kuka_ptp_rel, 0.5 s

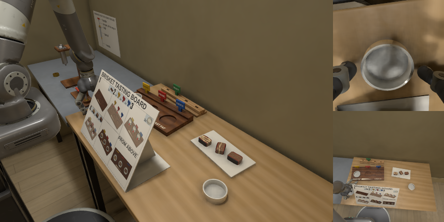R joints -28 30 5 132 -20 19 55, 392 207 43, 3 -1 -100, 97 -23 4, 88, tips 0 -59 176, 30 124 157, 0 53 178, -30 119 162. Torso joints 833. Base. Camera 34 -770 651, 54 65 -54, 76 -65 -1

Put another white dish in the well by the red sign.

PTP_REL {A1 -0.26, A2 0.81, A3 -0.34, A4 -0.16, A5 -0.01, A6 -0.76, A7 0.38}
GRIP(73.3)
SET_thumb({thumb_x 0.0, thumb_y 5.8, thumb_z 0.0})
SET_middle({middle_x 0.0, middle_y -6.9, middle_z 0.0})
